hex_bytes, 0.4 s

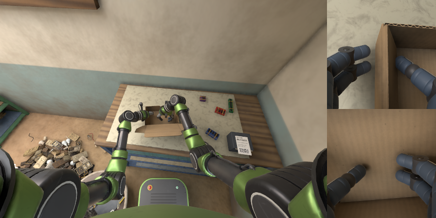R 14 830 465, -1 100 1, 100 1 3, 38, tips 0 -29 145, 12 27 146, -12 25 146. L -131 814 514, 8 77 64, 100 -9 -1, 30, tips 0 26 145, 12 -23 146, -12 -20 146. Base. Head 0 56. Camera 1719, 0 83 56, 100 0 0

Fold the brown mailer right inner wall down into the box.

8008008008008008009EA80080080080081680980081B80B7EE7FE8058B489380EECC8007D47EC80081C7F180081C7F1800800800800800
